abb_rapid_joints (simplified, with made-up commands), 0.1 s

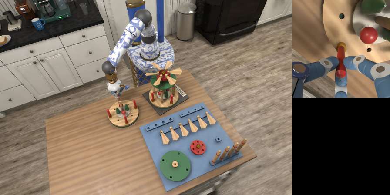R joints 18 36 -42 99 27 56 2, 366 -357 100, -1 0 -100, 30 -96 0, 8, tips 0 -13 146, 10 6 146, -10 6 146. Torso joints 571. Base. Camera 1164 -388 1033, -59 17 -79, 37 92 -8
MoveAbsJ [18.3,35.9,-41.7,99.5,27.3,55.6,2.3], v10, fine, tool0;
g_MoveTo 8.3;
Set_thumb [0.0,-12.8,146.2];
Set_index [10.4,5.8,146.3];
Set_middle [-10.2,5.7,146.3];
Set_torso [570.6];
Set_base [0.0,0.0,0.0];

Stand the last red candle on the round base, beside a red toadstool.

MoveAbsJ [18.6,36.4,-41.4,99.7,27.6,55.0,2.1], v30, fine, tool0;
g_MoveTo 0.0;
Set_thumb [0.0,-3.6,141.8];
Set_index [-1.2,-0.6,139.8];
Set_middle [1.4,-0.7,139.8];
